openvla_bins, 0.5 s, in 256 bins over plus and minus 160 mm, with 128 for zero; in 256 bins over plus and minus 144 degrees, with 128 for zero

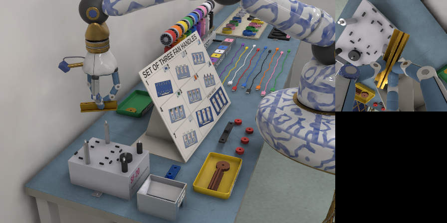R -176 -28 1093, 0 87 50, 18 -49 85, 6, tips 0 -17 146, 8 4 144, -4 6 142. Base. Camera 714, 0 -87 -49

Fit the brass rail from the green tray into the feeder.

133 189 110 128 133 131 7 128 128 128 128 128 128 128 128 128 128 128 128
